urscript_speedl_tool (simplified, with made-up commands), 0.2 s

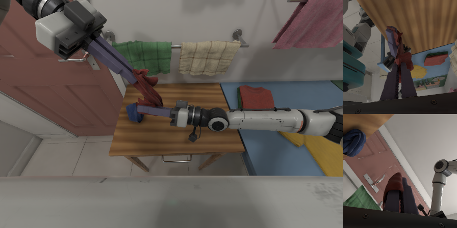R -105 329 246, -98 5 21, -19 -66 -72, 4. L -103 201 258, 66 73 -15, 22 0 98, 7. Base. Head 0 56. Camera 1329, 0 83 56, 100 0 0

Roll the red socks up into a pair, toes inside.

right: speedl(in_tool([-0.007, 0.008, -0.005, 0.00, 0.00, 0.67]), a=5)
right: rq_move(255)
left: speedl(in_tool([0.000, 0.000, 0.000, 0.00, 0.00, 0.00]), a=5)
left: rq_move(244)
set_base([0.000, 0.000, 0.00])
set_head([0.00, 0.00])
